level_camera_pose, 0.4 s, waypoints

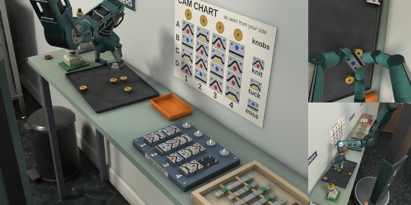R -148 649 1415, 27 92 28, 96 -28 1, 29, tips 0 -27 152, 12 7 147, -24 14 152. Base. Camera 729, -1 50 87, 100 1 0
R463662604527592528596472501029t500500500i500500500m500500500 B500500500

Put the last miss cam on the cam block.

R478660589532587538582455534015t500509497i501501501m510494496
